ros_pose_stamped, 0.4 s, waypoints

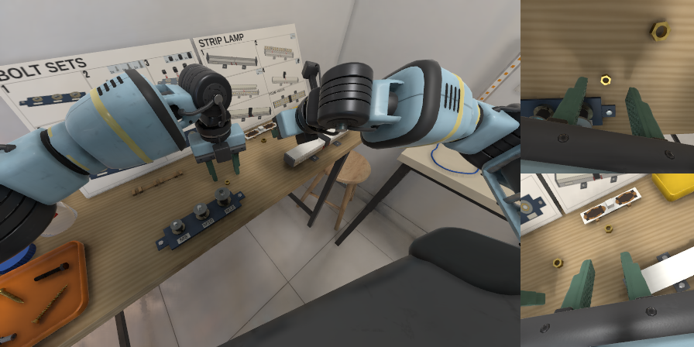R 566 -213 917, 71 6 -70, 7 -100 -1, 33. L 543 -46 843, -1 -2 -100, 5 -100 2, 48. Base. Head -20 48. Camera 226 -27 1178, 63 -23 -74, -34 -94 0
right_pose: {position: {x: 0.5657, y: -0.2130, z: 0.9166}, orientation: {x: -0.922, y: -0.032, z: -0.386, w: 0.020}}
right_gripper: {position: 0.0333}
left_pose: {position: {x: 0.5431, y: -0.0463, z: 0.8435}, orientation: {x: 1.000, y: 0.025, z: -0.006, w: 0.008}}
left_gripper: {position: 0.0482}
base: {forward: 0.0000, left: 0.0000, turn_left: 0.000}
head: {pan: -0.349, tilt: 0.839}

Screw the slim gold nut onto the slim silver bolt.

right_pose: {position: {x: 0.5655, y: -0.2129, z: 0.9167}, orientation: {x: -0.922, y: -0.032, z: -0.386, w: 0.021}}
left_pose: {position: {x: 0.5437, y: -0.0451, z: 0.8351}, orientation: {x: 0.999, y: 0.037, z: -0.004, w: 0.007}}
left_gripper: {position: 0.0282}
base: {forward: 0.0001, left: 0.0000, turn_left: 0.000}
